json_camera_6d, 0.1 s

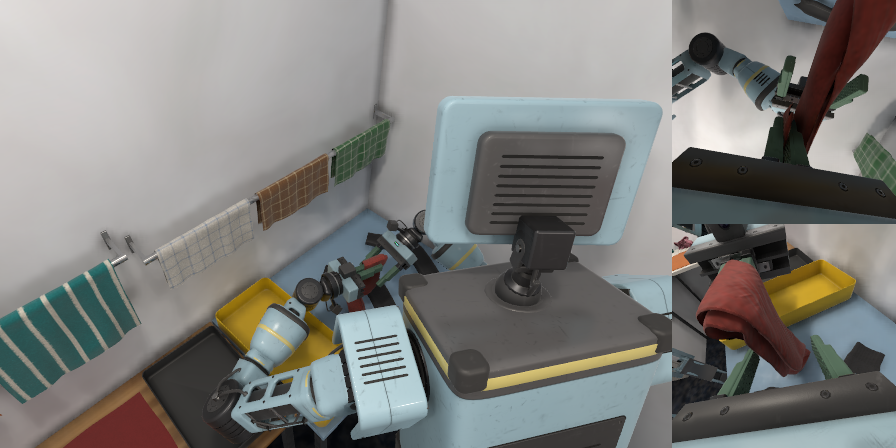R 104 140 1195, -72 69 4, -54 -59 60, 70. L 109 115 1125, 87 -30 40, -49 -61 62, 4. Base. Camera 1099, 2 -72 -70
{"right": {"position": [0.104, 0.140, 1.195], "rotation": [-0.436, -0.411, -0.801, -0.539, -0.594, 0.597], "gripper": 0.070}, "left": {"position": [0.109, 0.115, 1.125], "rotation": [-0.054, 0.734, 0.677, -0.494, -0.609, 0.621], "gripper": 0.004}, "base": [0.000, 0.000, 0.000]}

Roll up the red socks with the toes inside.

{"right": {"position": [0.119, 0.127, 1.192], "rotation": [-0.435, -0.410, -0.801, -0.540, -0.594, 0.597], "gripper": 0.070}, "left": {"position": [0.109, 0.114, 1.125], "rotation": [-0.054, 0.733, 0.678, -0.493, -0.610, 0.620], "gripper": 0.005}, "base": [0.000, 0.000, 0.000]}
